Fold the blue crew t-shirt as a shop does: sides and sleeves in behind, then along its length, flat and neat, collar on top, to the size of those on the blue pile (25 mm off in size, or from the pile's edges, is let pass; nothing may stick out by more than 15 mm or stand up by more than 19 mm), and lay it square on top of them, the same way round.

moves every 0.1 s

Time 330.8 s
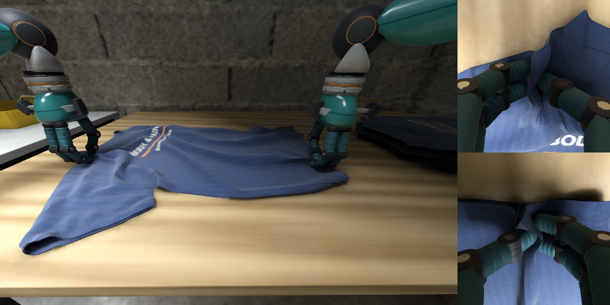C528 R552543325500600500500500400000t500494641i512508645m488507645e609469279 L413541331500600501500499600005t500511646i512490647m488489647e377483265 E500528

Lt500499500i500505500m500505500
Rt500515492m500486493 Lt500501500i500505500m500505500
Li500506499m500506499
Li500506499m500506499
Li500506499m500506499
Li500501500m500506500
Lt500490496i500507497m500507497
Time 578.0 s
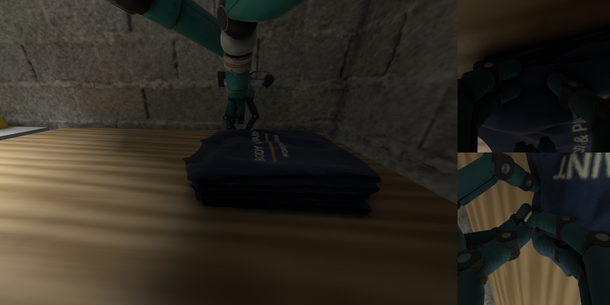C522 R508515365505582557493557418003t500489645i512510647m488509647e531464261 L510526373503598479593489465024t500521646i512480647m488480646e456453337 E540522

R500508501
R499509501
R500510501 L500501500m500499501
R500510501
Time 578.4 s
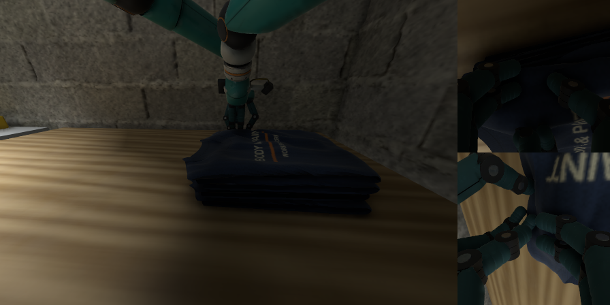C522 R508518365505582557494557418003t500489645i512510647m488509647e529467261 L510527374503598479593489465024t500521646i512480647m488481646e456453337 E540522

R500510501
R499510501
R500510501 Lm500498501
R500510500
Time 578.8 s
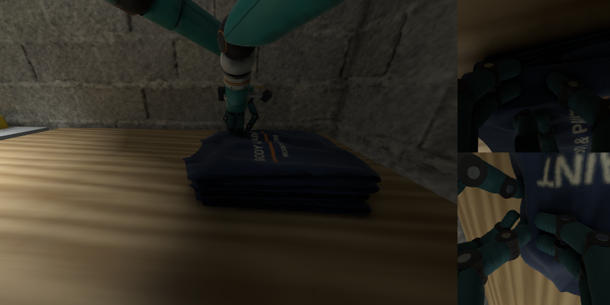C522 R508523365505582557494557418003t500489645i512509647m488509647e525469260 L510527374503598479593489465024t500521646i512480647m488480647e456453337 E540522

R500509500e491504498 Lm500498500
R500507501m500501500e487503496
R500505501i500501500e491502497
R501504500e498502499
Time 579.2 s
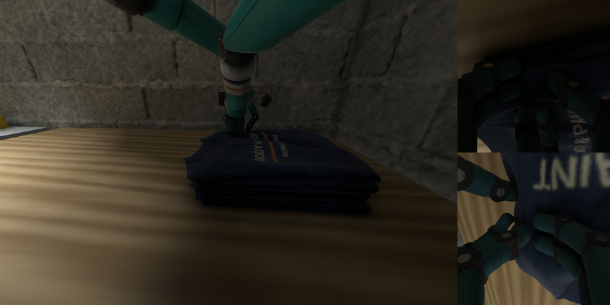C522 R508525366505582557494557418001t500489645i512508646m488507646e521470260 L510527374503598479593489465024t500521646i512480647m488480646e456453337 E540522

Ri500502501m500503501
R500502500m500504501
hold
Ri500503502
Rm500505502
Ri500504502
hold
Ri500504501m500505502 L500502500
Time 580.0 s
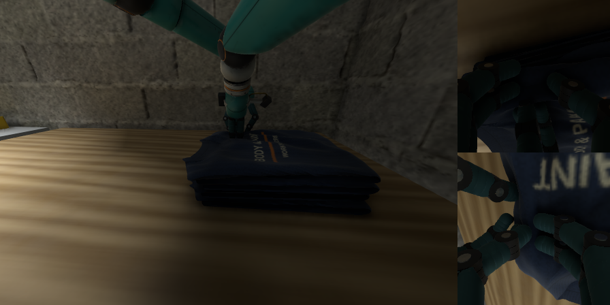C522 R508526366505582557494557418002t500489645i512508646m488508646e521471259 L510527374503598479593489465024t500521646i512480647m488480646e456453337 E540522

hold
R500500500i500504501m500505502 L500502500m500499501
R500497500i500504501
R500493501m500505502e507495501
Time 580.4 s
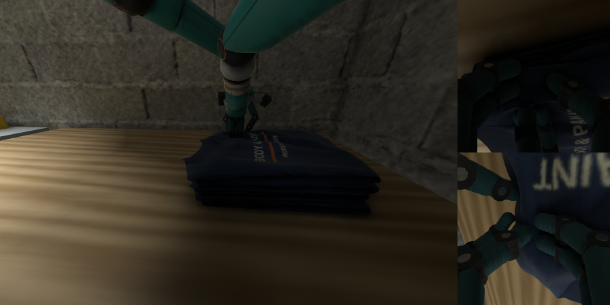C522 R508525366505582557494557418003t500489645i512509646m488509647e521470260 L510527374503598479593489465024t500521646i512480647m488480647e456453337 E540522

R500490500i500504501e514492503
R501488498
R502487496i500500501m500501501
R502493491i500498500m500498499 Lt500500499m500499500
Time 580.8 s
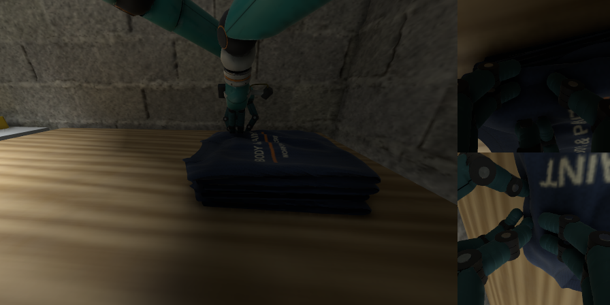C522 R508520365505582557494557418006t500489645i512513647m488513648e530466261 L510527374503598479593489465024t500521646i512480647m488480647e456453336 E540522

R501498487i500497499m500496499
R502506489
R501512493m500498499
R500514497 Lt500500501
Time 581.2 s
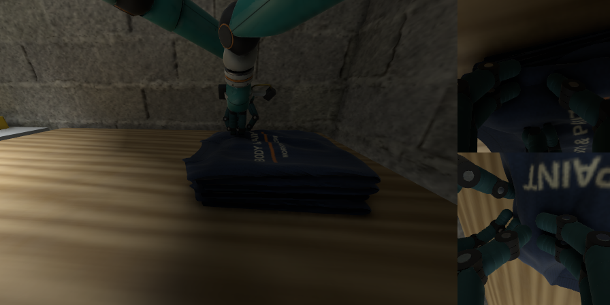C522 R508522360505582557493557418003t500489646i512510647m488510647e540464262 L510527374503598479593489465024t500521645i512480647m488480647e456453337 E540522

R500512499
R499509500
R500506500
R500504500
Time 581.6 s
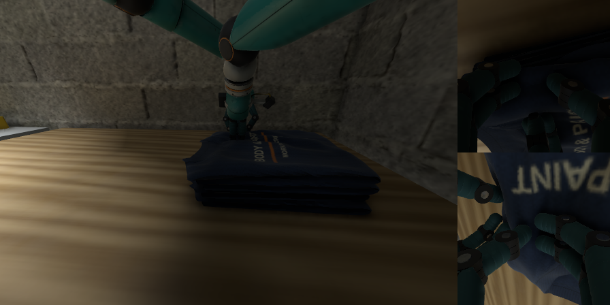C522 R508526360505582557494557418002t500489646i512509646m488509646e540467261 L510527374503598479593489465024t500521645i512480647m488480646e456453337 E540522

hold
R500501500i500501501
R500500500m500502501
R500497500
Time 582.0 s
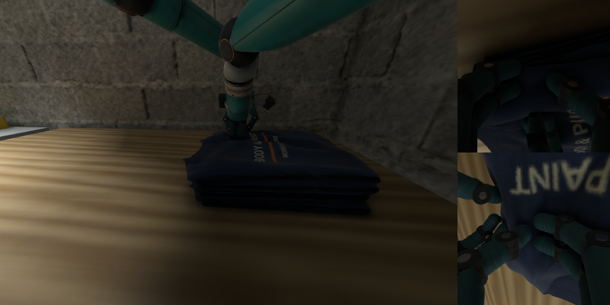C522 R508526360505582557494557418002t500489646i512508646m488508646e540467261 L510527374503598479593489465024t500521645i512480647m488480646e456453337 E540522

R500493500i500502501m500503501
R501487500m500503501 Lt500501501
R501482499
R501479497m500500501 Lt500501500m500499501
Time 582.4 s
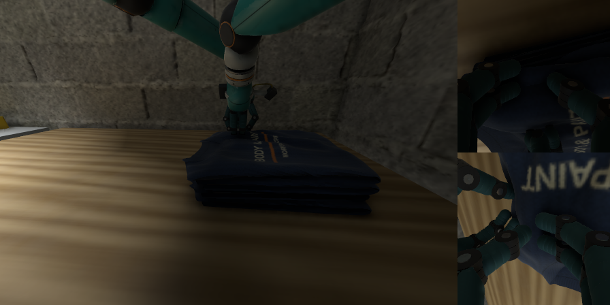C522 R508520360505582557494557418004t500489646i512510647m488511647e541464261 L510527374503598479593489465024t500521646i512480647m488480646e456453336 E540522

R502478495i500500499m500499500 L500501500
R504478491499501500500 L500498500
R505479486 L500494500
R506480481499500500500 L501487500
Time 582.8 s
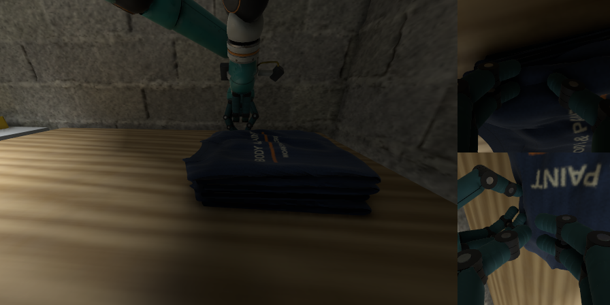C522 R510511355505582557493557418003t500489646i512509646m488510647e548457261 L510525373503598479593489465025t500522645i512480647m488479647e456453336 E540522

R508481477498499500500i500500501e527478493 L501481500500499500500
R509484473 L500478500501497500500
R509488472 L500477500503495500500m500501499
R509491473 L501477500504493501500t500499500e495482497
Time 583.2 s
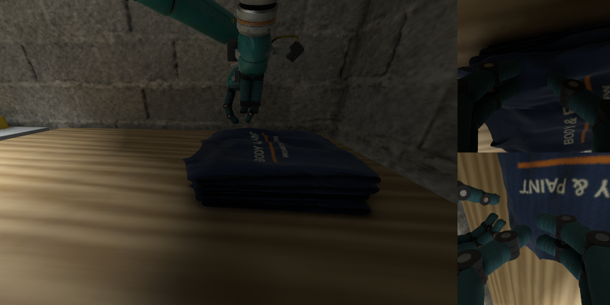C522 R514504343505583556494556417003t500489646i512510647m488510647e560448257 L510516374504598482595491470025t500522645i512480647m488480647e454448336 E540522

R508494476498500500500 L502476500504492501500
R506497482 L504477500504492501500
R504498489 L504479501504492501500
R502499494 L504482501504492501500
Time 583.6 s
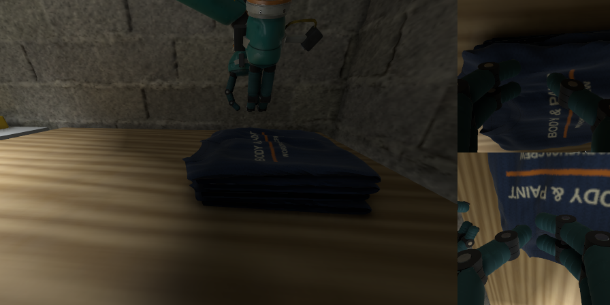C522 R516502336505584554493555417003t500489646i512510647m488510647e567445254 L512506374504599489598494481024t500521645i512480647m488480646e452441334 E540522

L504485501503492500500
L505488501503493500500
L504491501503495501500
L503495500502497501500
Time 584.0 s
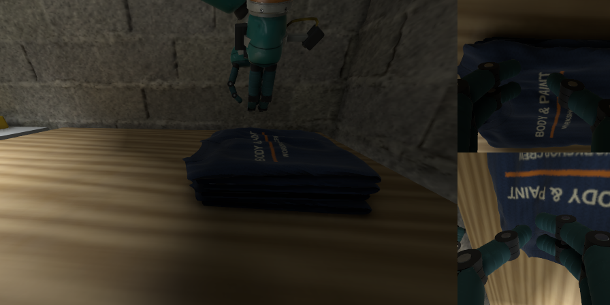C522 R516502336505584554493554416003t500489646i512510647m488510647e568445254 L514501374504600494599495490024t500521645i512480647m488480646e452437333 E540522

L502497500501498500500
hold
L500499500500499500500
L500500500
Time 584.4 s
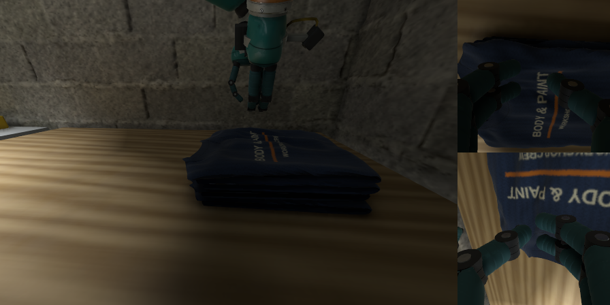C522 R516502336505584554493554416003t500489646i512510647m488510647e568445254 L514501374504600494600495492024t500521645i512480647m488480646e452437333 E540522

hold
Rt500496500i500504500m500504500
R500500500500501501500t500488500i500512500m500512500
R500500499500502501500t500480500i500520500m500520500
R500499498499502500500t500475500i500522500m500522500
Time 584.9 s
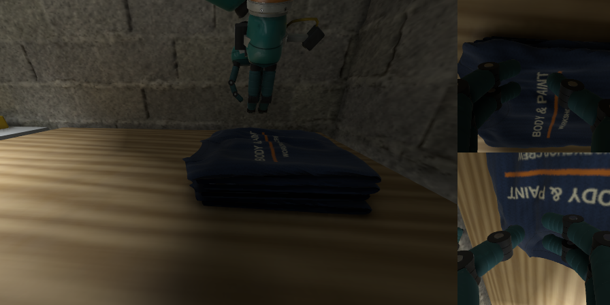C522 R516502336505584554492554416022t500479646i512519647m488519647e568445254 L514501374504600494600495492024t500521645i512480647m488480646e452437333 E540522

R500498496498503500500t500473500i500526500m500526500
R499498495498505501500t500472500i500529500m500529500
R499497494498506501500t500474499i500530499m500530499
R499497493498507501500t500472499i500531499m500531499
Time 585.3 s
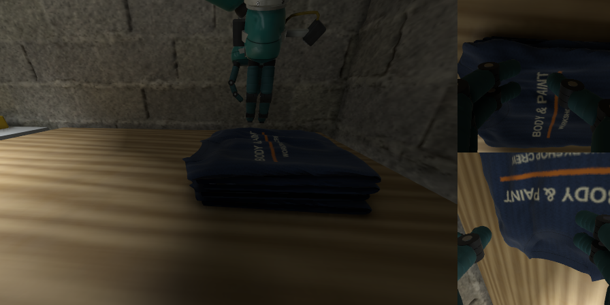C522 R516501334507585551486552416087t500447646i512551648m488551648e567444254 L514501374504600494600495492024t500521645i512480647m488480646e453437333 E540522

R500496493497508501500t500481500i500523499m500523499
R500496492496509502500
R500496492496509502500t500496501
R500496491496510502500t500495499
